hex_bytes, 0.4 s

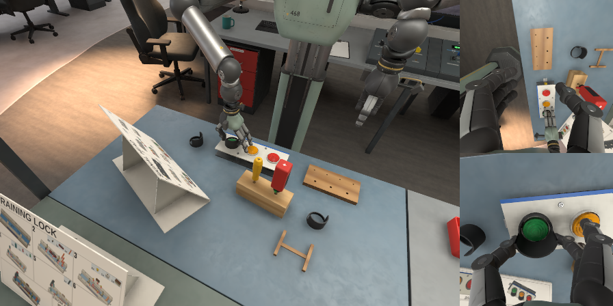R 21 683 711, 3 100 0, 89 -3 -45, 51, tips 0 -35 144, 23 78 145, 0 33 145, -23 78 145. L 416 440 580, -1 100 -1, -57 -1 -82, 65, tips 0 42 145, 23 -40 147, 0 -40 147, -23 -41 147. Base. Camera 759, 2 73 68, 100 -2 0

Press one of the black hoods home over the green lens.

8087FE840800800800AE78005F28C7800800800800AC698D8008008007FD7F37FA8008008007C0800800800800800800800800800800800800800800800
